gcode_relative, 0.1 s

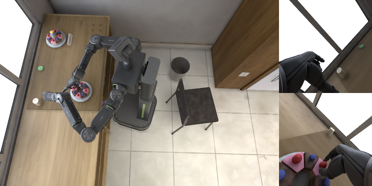R 488 169 885, -3 6 -100, 86 50 0, 9, tips 12 25 104, 13 54 105, 6 38 52, -9 35 47, -18 35 43. L 543 331 1071, 37 2 -93, -93 -5 -37, 59, tips 13 10 103, 13 -87 104, 5 -36 64, -8 -33 59, -18 -32 53. Base. Camera -174 587 2434, 8 -33 -94, -96 -29 2

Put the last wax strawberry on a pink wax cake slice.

T1 G91 G1 X0.0 Y0.0 Z0.0 A0.0 B0.0 C0.0 S0.0
T2 G91 G1 X0.0 Y0.0 Z0.0 A0.0 B0.0 C0.0 S60.2
T2 M100 (middle) -0.1 -0.2 -1.0
